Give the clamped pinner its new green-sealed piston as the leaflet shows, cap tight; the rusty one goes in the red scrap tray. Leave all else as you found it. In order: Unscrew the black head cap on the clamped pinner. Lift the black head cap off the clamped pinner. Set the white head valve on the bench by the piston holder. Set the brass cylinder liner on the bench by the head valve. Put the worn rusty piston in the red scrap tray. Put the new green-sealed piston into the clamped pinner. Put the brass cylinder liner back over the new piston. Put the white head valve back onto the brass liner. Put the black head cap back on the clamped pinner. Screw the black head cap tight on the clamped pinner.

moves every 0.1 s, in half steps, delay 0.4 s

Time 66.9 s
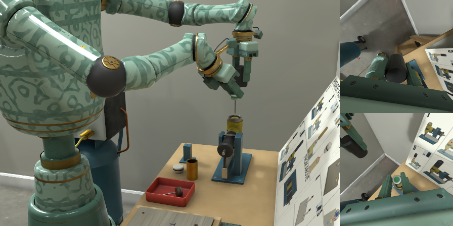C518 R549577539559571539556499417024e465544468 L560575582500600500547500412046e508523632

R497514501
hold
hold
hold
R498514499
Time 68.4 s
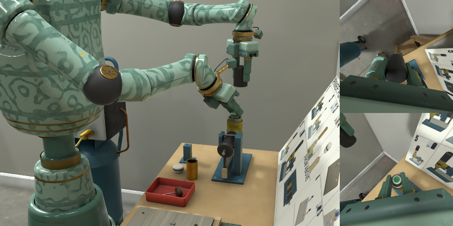C518 R549591539559571539556499417024e462549471 L560575582500600500547500412046e508523632

hold
hold
hold
hold
hold
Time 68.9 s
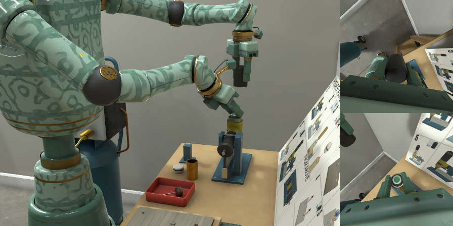C518 R549591539559571539556499417044e462549471 L560575582500600500547500412046e508523632

R500486500
R497470498
R480454486
R463448472500502500500
R443470455500504500500
R428496444500506500500
R424510439499506502500
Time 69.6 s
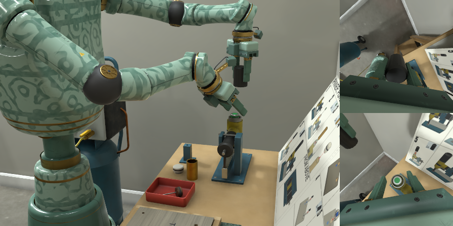C518 R549588539559571539556499417056e462548470 L560575582500600500547500412046e508523632

R423514438499504502500e433522436
R423520441500504500500
R427530443500506500500
R443552455499508502500
R462576471499508502500
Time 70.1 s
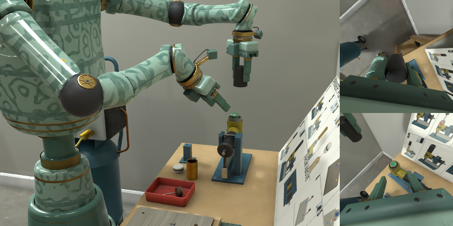C518 R533582526561571536552499415056e452551453 L560575582500600500547500412046e508523632

R478590482500506500500
R487588490500504500500
R493566496500504500500
R496544500
R497522501
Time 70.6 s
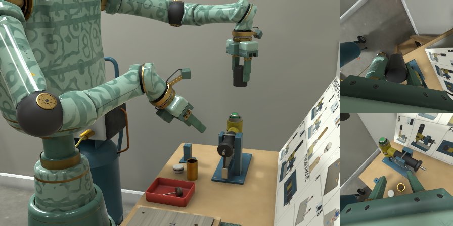C518 R517594513562571532547499412056e434557442 L560575582500600500547500412046e508523632

R498508499
Re496504502
hold
hold
R500510500
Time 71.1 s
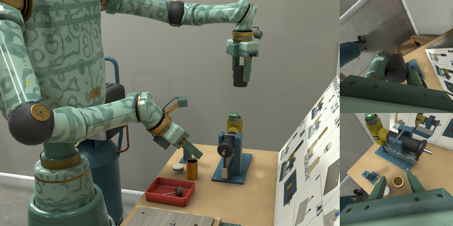C518 R515610512563571530544499410056e429561445 L560575582500600500547500412046e508523632

R500524500
R498534499
R498536499
R497532501
R498524499
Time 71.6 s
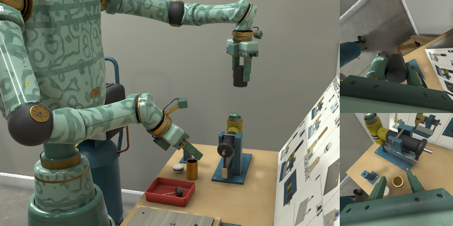C518 R515611512563571530544499410056e429562445 L560575582500600500547500412046e508523632

R498514499
hold
hold
hold
R500498500500500500460
